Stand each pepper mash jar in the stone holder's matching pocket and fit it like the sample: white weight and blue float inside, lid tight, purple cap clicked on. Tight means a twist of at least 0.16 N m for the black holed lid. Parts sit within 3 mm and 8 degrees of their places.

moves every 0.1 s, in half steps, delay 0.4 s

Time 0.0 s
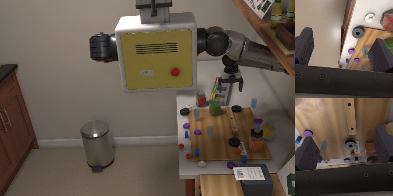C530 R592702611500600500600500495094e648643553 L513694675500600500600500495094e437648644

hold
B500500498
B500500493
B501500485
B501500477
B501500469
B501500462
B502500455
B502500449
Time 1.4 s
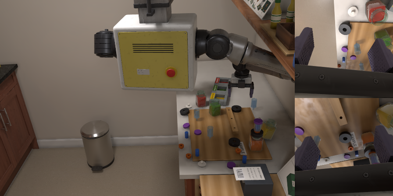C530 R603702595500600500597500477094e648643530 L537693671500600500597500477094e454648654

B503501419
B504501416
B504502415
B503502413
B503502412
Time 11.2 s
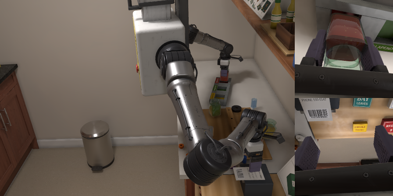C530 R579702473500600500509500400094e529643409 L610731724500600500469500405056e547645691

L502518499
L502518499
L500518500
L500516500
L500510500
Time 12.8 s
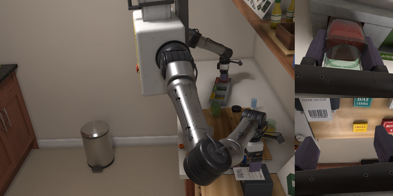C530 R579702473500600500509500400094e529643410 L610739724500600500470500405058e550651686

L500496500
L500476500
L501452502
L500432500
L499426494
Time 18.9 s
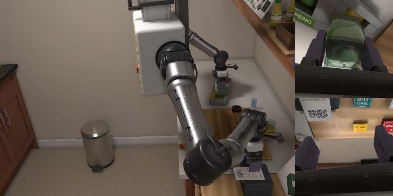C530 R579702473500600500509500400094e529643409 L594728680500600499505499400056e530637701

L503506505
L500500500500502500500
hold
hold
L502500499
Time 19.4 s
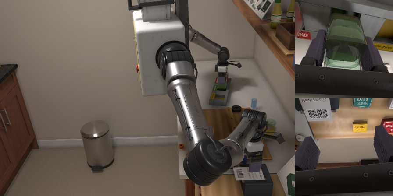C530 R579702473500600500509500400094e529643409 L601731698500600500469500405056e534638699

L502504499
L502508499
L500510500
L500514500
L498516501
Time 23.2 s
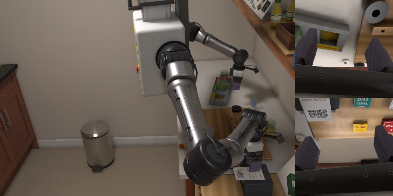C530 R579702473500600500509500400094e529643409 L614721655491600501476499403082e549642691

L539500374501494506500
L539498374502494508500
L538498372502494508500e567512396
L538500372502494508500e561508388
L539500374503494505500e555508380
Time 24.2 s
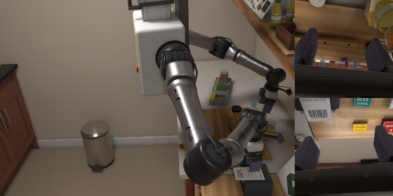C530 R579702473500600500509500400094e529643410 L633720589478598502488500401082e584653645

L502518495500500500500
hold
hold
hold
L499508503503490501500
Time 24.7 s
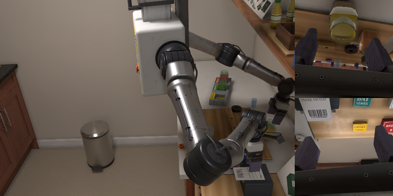C530 R579702473500600500509500400094e529643410 L638724573475597502491500400082e589654621

L495516503503480501500
L490532503503482501500
L488542503502490499500
L487550500
L487548500
L488544499
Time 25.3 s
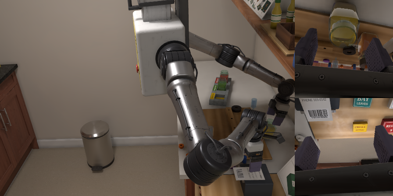C530 R579702473500600500509500400094e529643409 L638726573474597502498501400082e589656620

L491536500500500500492
L496522500
L498508501
hold
hold
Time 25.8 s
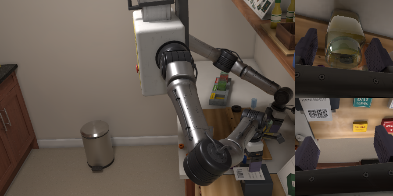C530 R579702473500600500509500400094e529643409 L634738573474597501503502400082e586661617

L500500500500500500492
hold
L500500500500500500492
hold
L499498498500500500492
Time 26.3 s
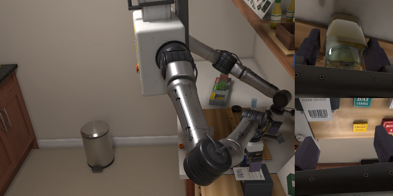C530 R579702473500600500509500400094e529643409 L634741573474597501503502400074e585662616

hold
L500500500
L501496502
L499476503500500500492
L496456511e508480547
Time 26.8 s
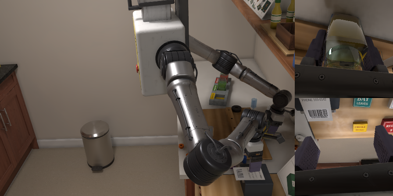C530 R579702473500600500509500400094e529643409 L634741573474597501503502400056e585662616

L484452545498504496500
L468458585497508495500
L454466611496510493500
L451470615496512493500
L450480616496512493500e449478629
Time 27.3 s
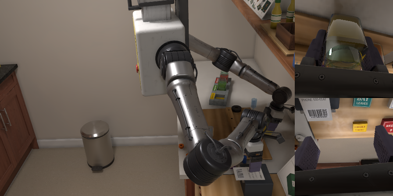C530 R579702473500600500509500400094e529643409 L633735575475597501502502400056e586661620

L450490620498512492500e444476618
L450498622498512492500e435476609
L450500620498512492500e429476601
L449498618498512492500e426472594
L449498618498512492500e424470586
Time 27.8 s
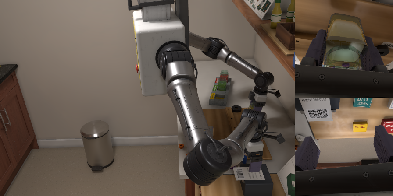C530 R579702473500600500509500400094e529643409 L621728602483598501493499400056e577657655

L450498620498512492500e420466579
L450498620498512492500e420462573
L449498618498510492500e418460564
L450498618499510494500e421458556
L452498612501512493500
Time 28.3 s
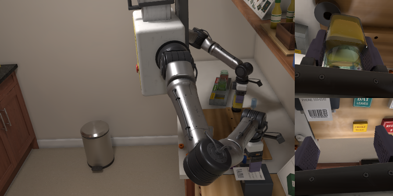C530 R579702473500600500509500400094e529643409 L608728633490600500481499402056e559650681

L458502601501510493500
L469512573499508494500
L483518544
L494514519
L498504505502500499500
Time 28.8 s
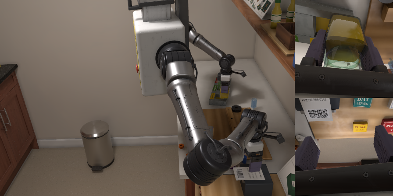C530 R579702473500600500509500400094e529643409 L596728663498600500471500404056e538640697

hold
hold
L500502500
L500506500
L500508500
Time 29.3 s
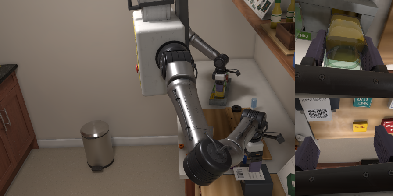C530 R579702473500600500509500400094e529643409 L592731672500600500469500405056e532638700

L501510502
L501514502
L500516500
L501518497
L502518499
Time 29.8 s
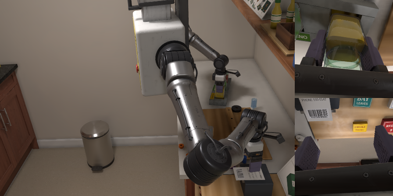C530 R579702473500600500509500400094e529643409 L592733672500600500469500405056e532638699

L501518502
L501516502
L500510500
hold
hold
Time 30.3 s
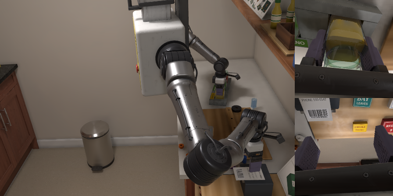C530 R579702473500600500509500400094e529643409 L592738672500600500469500405056e533641698

L499502498499500498526
hold
hold
hold
L500502500
hold
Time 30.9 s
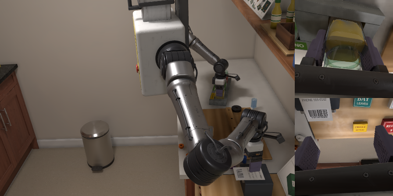C530 R579702473500600500509500400094e529643409 L592739672500600500469500405056e534642698

hold
hold
L500496500
L500478500
L500454500
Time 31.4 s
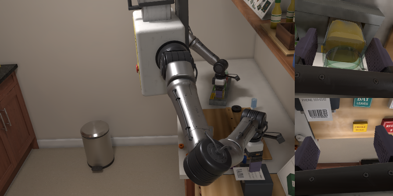C530 R579702473500600500509500400094e529643409 L592740672500600500469500405082e534642697

L501430502
L496418502
L480432496
L454460489501502502492
L424486481501504502500
L403502478498506501500
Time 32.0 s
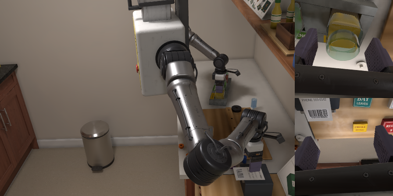C530 R579702473500600500509500400094e529643409 L592729672501600500469500405082e531638700

L393526477498506501500
L395548476
L397560475500504500492
L397564477500506500500e482508500
L403562478500506500492
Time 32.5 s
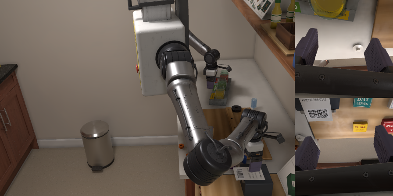C530 R579702473500600500509500400094e529643409 L576722668500600500466500406076e520630704

L414556479
L438546486501502502492
L463536492501502502500
L485520496500502500492
L495508498
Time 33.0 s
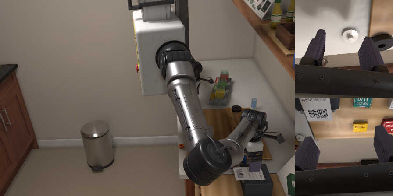C530 R579702473500600500509500400094e529643409 L550737662501600500462500407058e514631705

L501500502500500500492
hold
L500502500
L500512500
L500522500
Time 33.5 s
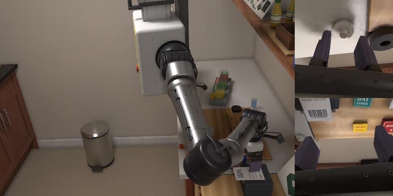C530 R579702473500600500509500400094e529643410 L542744661500600500461500408037e513635704

L502526499
L500524500500500500497
L500514500
hold
hold
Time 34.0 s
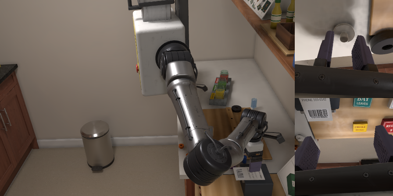C530 R579702473500600500509500400094e529643410 L543747661500600500461500408033e513636703

L501500502500500500497
hold
L500500500500500500497
hold
L500500500500500500497
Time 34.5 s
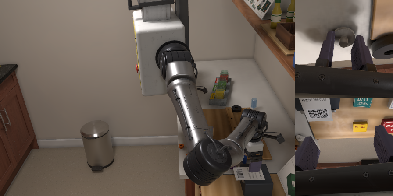C530 R579702473500600500509500400094e529643410 L542749661500600500461500408027e514639703

hold
L500500500500500500497
hold
L500500500500500500497
hold
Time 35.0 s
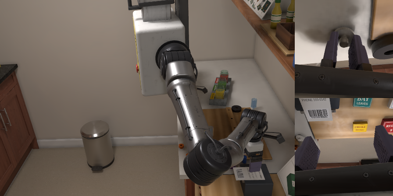C530 R579702473500600500509500400094e529643410 L543749661500600500461500408021e514639703

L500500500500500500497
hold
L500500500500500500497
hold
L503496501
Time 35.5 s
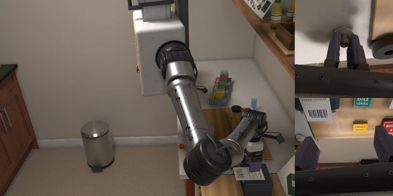C530 R579702473500600500509500400094e529643409 L543749661500600500461500408013e514639703

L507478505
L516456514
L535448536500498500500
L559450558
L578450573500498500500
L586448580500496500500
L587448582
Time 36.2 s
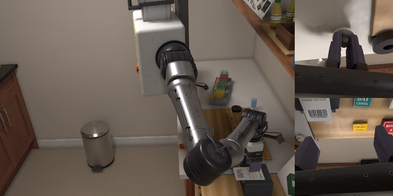C530 R579702473500600500509500400094e529643409 L545743663500600500461500408012e513635704

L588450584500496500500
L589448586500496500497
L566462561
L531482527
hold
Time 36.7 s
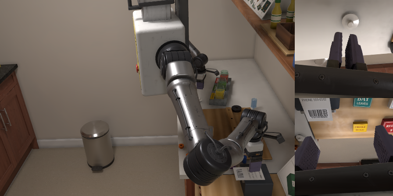C530 R579702473500600500509500400094e529643409 L565730682500600500463500407010e513626706

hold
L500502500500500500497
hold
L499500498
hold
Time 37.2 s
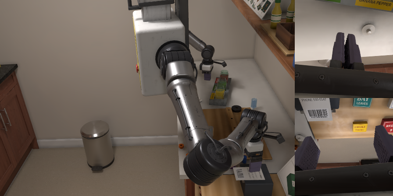C530 R579702473500600500509500400094e529643409 L576724692500600500465500406004e515625706

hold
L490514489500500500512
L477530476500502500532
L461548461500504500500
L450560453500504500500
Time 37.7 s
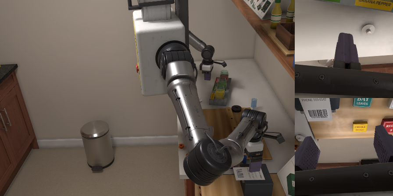C530 R579702473500600500509500400094e529643410 L576724692500600500465500406000e515625706

L448564448500504500500
L451562450
L463548460499502498500
L474532475500502500500
L488516488500502500500
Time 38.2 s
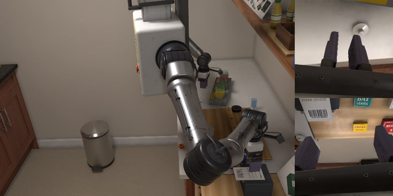C530 R579702473500600500509500400094e529643410 L568734684500600500463500407025e515628705

hold
hold
hold
L500510500
L500522500
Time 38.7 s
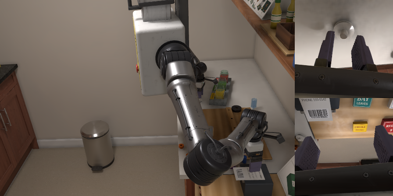C530 R579702473500600500509500400094e529643410 L561744676500600500461500408032e516634704

L499528498
L501524497500500500497
L500514500
hold
hold
L500498500500500500497
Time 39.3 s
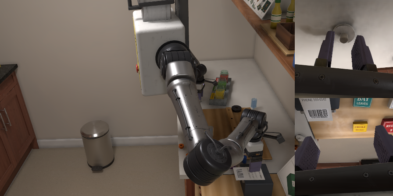C530 R579702473500600500509500400094e529643410 L561747676500600500461500408032e517637703

hold
L501500502500500500497
hold
L500500500500500500497
hold
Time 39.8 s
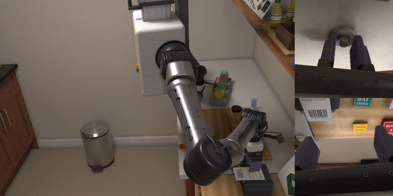C530 R579702473500600500509500400094e529643410 L561749676500600500461500408026e518638702

L500500500500500500497
hold
L500500500500500500497
hold
L500500500500500500497
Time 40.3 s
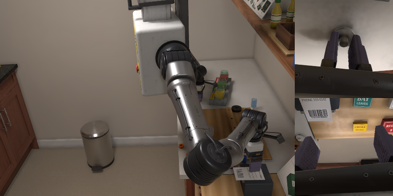C530 R579702473500600500509500400094e529643410 L561749676500600500461500408020e518638702

hold
L500500500500500500497
hold
L500496500
L504480503
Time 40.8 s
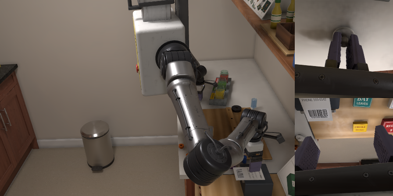C530 R579702473500600500509500400094e529643410 L561749677500600500461500408013e518638702

L512458510
L530442530
L548434548500498500500
L563430561500496500500
L568428567500496500500
L572428570500496500500
L572430570
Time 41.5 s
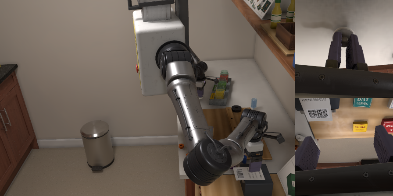C530 R579702473500600500509500400094e529643409 L563742679500600500461500408012e516633704

L574440571500496500500
L576454574
L581474580502496499500e555516489
L585490583502496499500
L583498580502496499500
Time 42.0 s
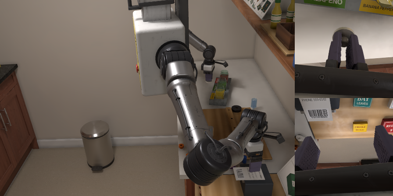C530 R579702473500600500509500400094e529643409 L581723696500600500464500407012e517627705

L572504570500496500500
L551514551
L530520530
L511518514
hold
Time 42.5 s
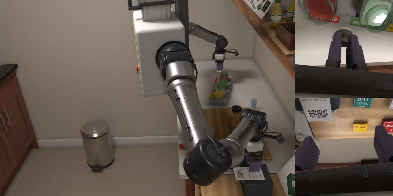C530 R579702473500600500509500400094e529643409 L602717716500600500467500406012e531632701

hold
hold
L502504499502498499500
L504508498
L502510499
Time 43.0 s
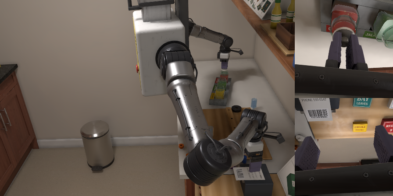C530 R579702473500600500509500400094e529643409 L609720724500600499468499405012e542637696

L500512500
L500514500
L500518500
L500520500
L500518500
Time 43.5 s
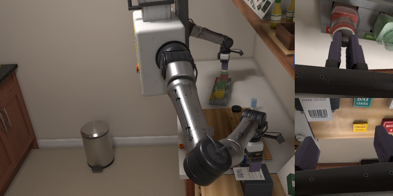C530 R579702473500600500509500400094e529643409 L610721724500600500469500405012e542638696

L500510500
L500504500
hold
hold
L500500500500500500511
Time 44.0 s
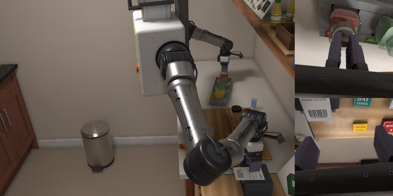C530 R579702473500600500509500400094e529643409 L610726724500600500469500405012e544641694

hold
hold
hold
L502496499
L504480489
L506466477501502502509
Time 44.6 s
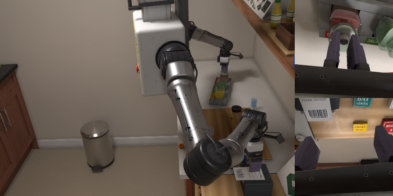C530 R579702473500600500509500400094e529643409 L610726724500600500469500405020e544641694

L510470453500502504500
L517486425499502507500
L523500397500502509500e519494493
L529504381501502511500
L530508374499502512500
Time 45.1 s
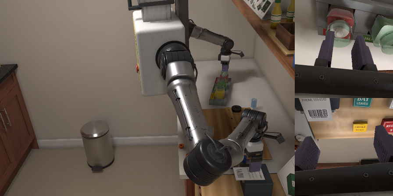C530 R579702473500600500509500400094e529643409 L611722721500600501468501405032e542639695

L529510372499502512500
L527512373499502512500
L529514372501504511500e556518459
L530514374501504511500
L532512373499502512500
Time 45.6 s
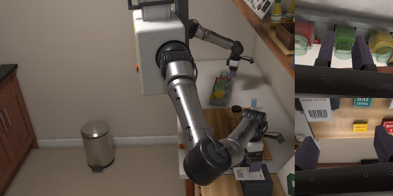C530 R579702473500600500509500400094e529643410 L617722692491600501467498406032e547638693

L529514372499502512500
L529514372501502511500
L529514372501502511500e565522424
L530516374499502512500e563520416
L530524379499504512500
